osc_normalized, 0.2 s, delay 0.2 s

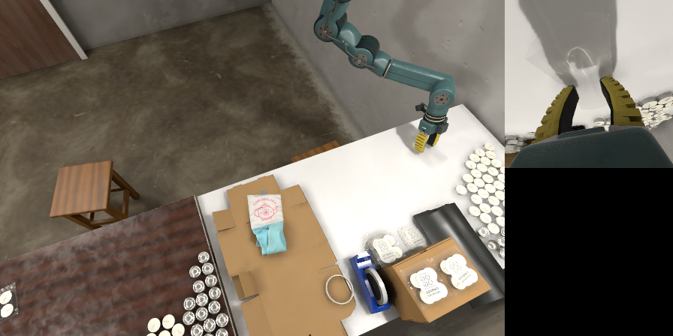R 248 -429 772, 5 -34 -94, 99 14 0, 42. Base. Camera -558 -749 1703, 13 45 -88, 94 -34 -3

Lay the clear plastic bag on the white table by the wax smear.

[-0.018, 0.072, 0.172, 0.015, 0.002, 0.014, -1.00, 0.000, 0.000, 0.000]
